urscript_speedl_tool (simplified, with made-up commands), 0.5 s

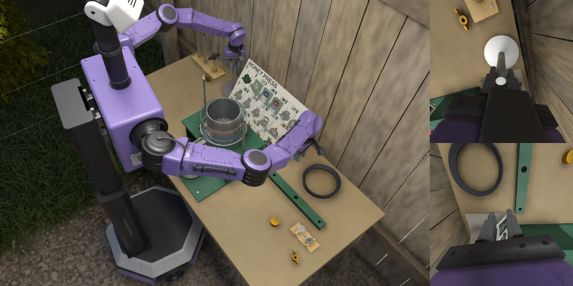R 326 1232 841, 0 100 0, -72 0 -70, 25. L 82 1243 1376, 0 100 0, 100 0 9, 25. Base. Camera 1394, -1 80 59, 100 1 0

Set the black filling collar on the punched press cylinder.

right: speedl(in_tool([0.057, 0.018, 0.059, 0.17, 0.00, 0.10]), a=5)
right: rq_move(188)
left: speedl(in_tool([0.000, -0.005, -0.035, 0.00, 0.00, 0.00]), a=5)
left: rq_move(255)
set_base([0.000, 0.000, 0.000])
